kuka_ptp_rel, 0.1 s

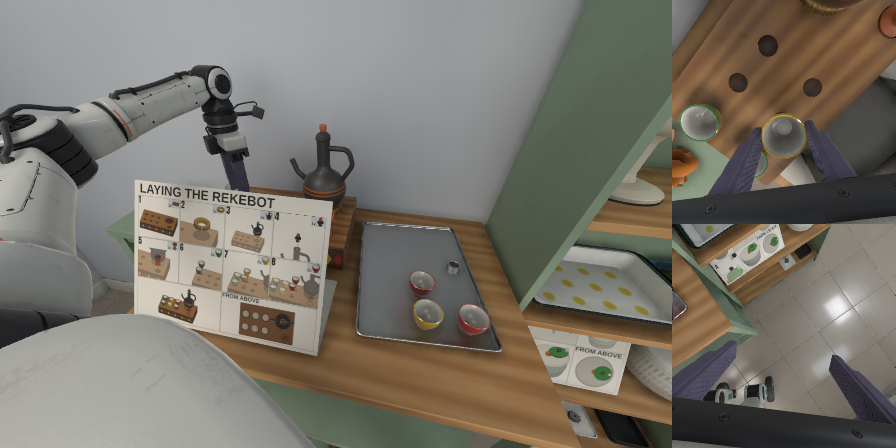R joints 144 68 -104 119 -68 106 -114, 365 -321 316, 25 -7 -97, -26 -97 0, 128. L joints 123 77 -116 67 94 -99 -23, 412 619 169, 0 -1 -100, -19 -98 1, 58. Torso joints 394. Base. Head 40 37. Camera 136 57 498, 61 52 -60, 65 -76 0

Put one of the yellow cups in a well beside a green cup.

L: PTP_REL {A1 -0.20, A2 0.08, A3 -0.01, A4 -0.11, A5 0.00, A6 0.21, A7 -0.18}
L: GRIP(47.5)
